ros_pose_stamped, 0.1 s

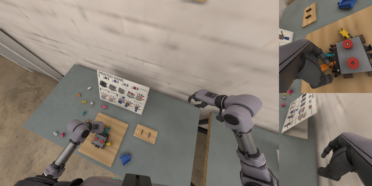R 420 -302 299, 0 0 -100, 71 70 0, 13, tips 15 27 124, 22 66 125, 5 44 74, -11 40 66, -27 38 59. L 200 321 49, -3 24 -97, -13 96 24, 13, tips 15 -27 124, 22 -66 125, 5 -44 74, -11 -40 66, -27 -38 59. Base. Camera 218 6 843, 39 4 -92, 11 -99 0
right_pose: {position: {x: 0.4198, y: -0.3022, z: 0.2986}, orientation: {x: -0.385, y: -0.923, z: 0.002, w: 0.000}}
right_gripper: {position: 0.0131}
right_thumb: {thumb_x: 0.0150, thumb_y: 0.0268, thumb_z: 0.1245}
right_index: {index_x: 0.0222, index_y: 0.0662, index_z: 0.1253}
right_middle: {middle_x: 0.0050, middle_y: 0.0436, middle_z: 0.0743}
right_ring: {ring_x: -0.0113, ring_y: 0.0401, ring_z: 0.0659}
right_little: {little_x: -0.0270, little_y: 0.0376, little_z: 0.0594}
left_pose: {position: {x: 0.2005, y: 0.3215, z: 0.0486}, orientation: {x: 0.065, y: -0.990, z: -0.122, w: 0.008}}
left_gripper: {position: 0.0130}
left_thumb: {thumb_x: 0.0148, thumb_y: -0.0268, thumb_z: 0.1239}
left_index: {index_x: 0.0222, index_y: -0.0659, index_z: 0.1253}
left_middle: {middle_x: 0.0050, middle_y: -0.0438, middle_z: 0.0742}
left_ring: {ring_x: -0.0113, ring_y: -0.0399, ring_z: 0.0657}
left_little: {little_x: -0.0271, little_y: -0.0378, little_z: 0.0593}
base: {forward: 0.0000, left: 0.0000, turn_left: 0.000}

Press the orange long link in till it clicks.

right_pose: {position: {x: 0.4198, y: -0.3021, z: 0.2986}, orientation: {x: -0.385, y: -0.923, z: 0.002, w: 0.000}}
right_gripper: {position: 0.0136}
right_index: {index_x: 0.0223, index_y: 0.0663, index_z: 0.1252}
right_middle: {middle_x: 0.0050, middle_y: 0.0436, middle_z: 0.0736}
right_ring: {ring_x: -0.0115, ring_y: 0.0402, ring_z: 0.0661}
right_little: {little_x: -0.0271, little_y: 0.0374, little_z: 0.0593}
left_pose: {position: {x: 0.1982, y: 0.3237, z: 0.0447}, orientation: {x: 0.061, y: -0.989, z: -0.136, w: 0.009}}
left_gripper: {position: 0.0132}
left_thumb: {thumb_x: 0.0149, thumb_y: -0.0274, thumb_z: 0.1240}
left_index: {index_x: 0.0220, index_y: -0.0659, index_z: 0.1253}
left_middle: {middle_x: 0.0050, middle_y: -0.0439, middle_z: 0.0744}
left_ring: {ring_x: -0.0115, ring_y: -0.0396, ring_z: 0.0655}
left_little: {little_x: -0.0274, little_y: -0.0381, little_z: 0.0592}
